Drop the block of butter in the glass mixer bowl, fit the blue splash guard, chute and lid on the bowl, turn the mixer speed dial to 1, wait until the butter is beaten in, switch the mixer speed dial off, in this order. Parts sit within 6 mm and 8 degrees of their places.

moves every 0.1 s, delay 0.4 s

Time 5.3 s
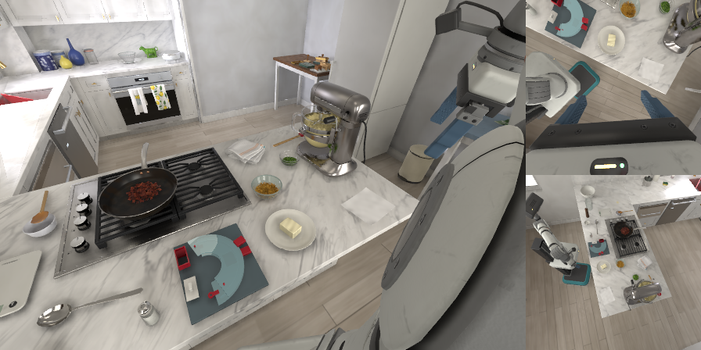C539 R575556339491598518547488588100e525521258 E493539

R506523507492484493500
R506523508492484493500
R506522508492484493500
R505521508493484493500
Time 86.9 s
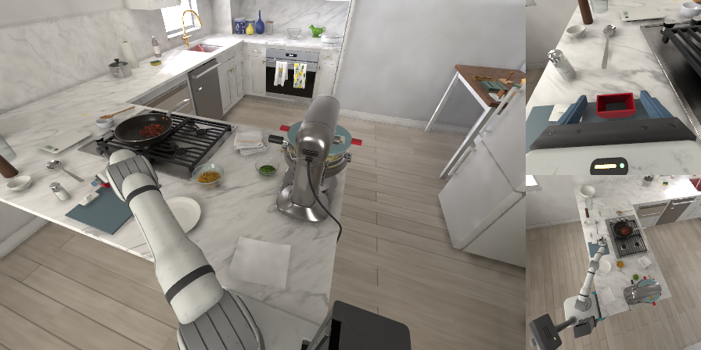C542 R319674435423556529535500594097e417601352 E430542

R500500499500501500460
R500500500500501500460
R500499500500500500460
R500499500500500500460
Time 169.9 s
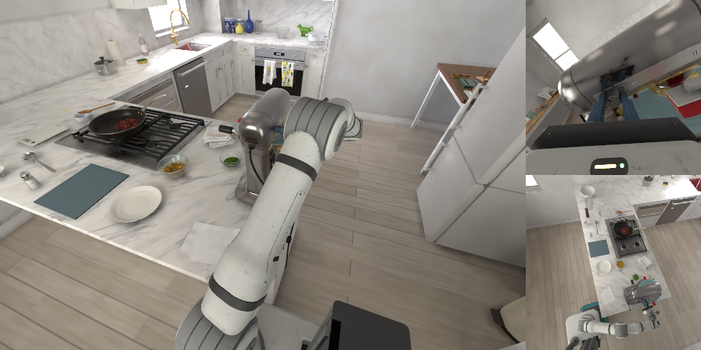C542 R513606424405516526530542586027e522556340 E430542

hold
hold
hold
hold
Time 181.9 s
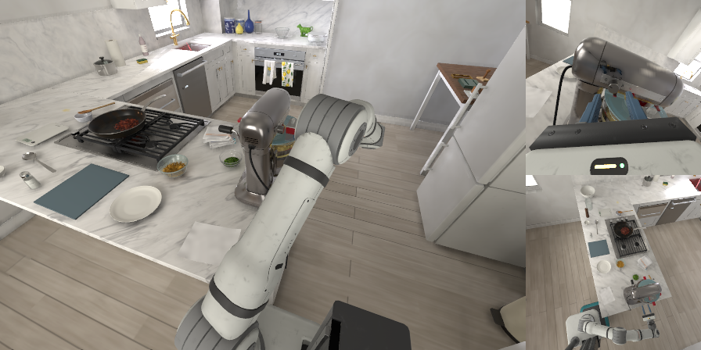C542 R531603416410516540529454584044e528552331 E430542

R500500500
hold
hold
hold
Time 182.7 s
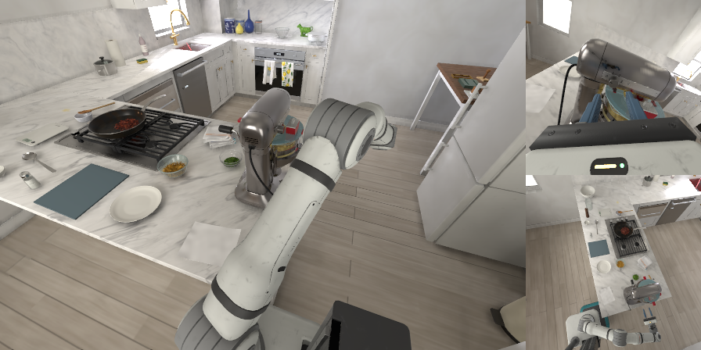C542 R534602416409516540529454584044e530553331 E430542

hold
hold
hold
hold
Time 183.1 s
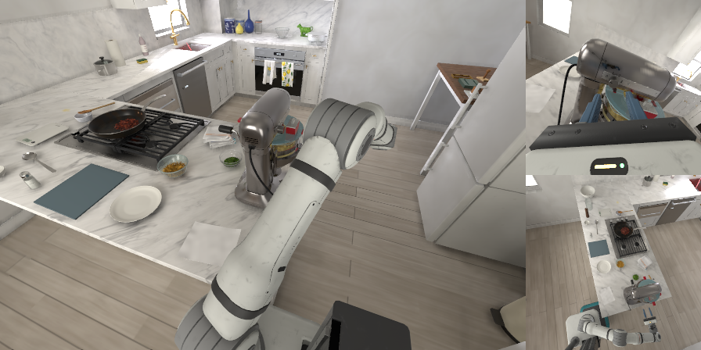C542 R534602416409516540529454584044e530553331 E430542

hold
hold
hold
hold
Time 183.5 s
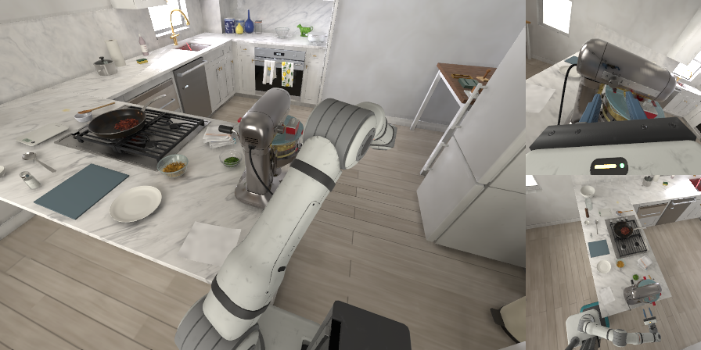C542 R534602416409516540529454584044e530553331 E430542

hold
hold
hold
hold
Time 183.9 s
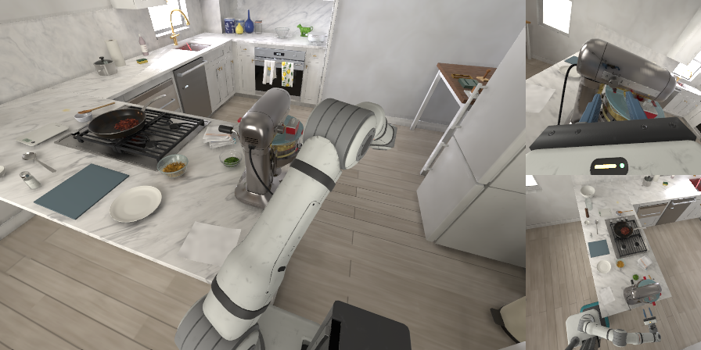C542 R534602416409516540529454584044e530553331 E430542

done
